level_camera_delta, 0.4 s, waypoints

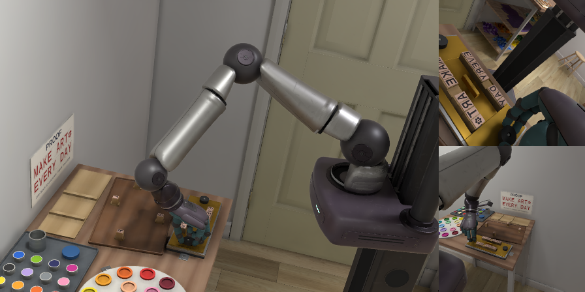R 60 971 1170, 0 100 1, 98 0 18, 18, tips 15 30 124, 24 63 125, 6 63 125, -10 40 60, -21 39 54. Base. Camera 1005, 7 51 86, 99 -14 0

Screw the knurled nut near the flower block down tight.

R499500501499597500485t502515496i498490497m500493497r500501497l500501498 B500500500
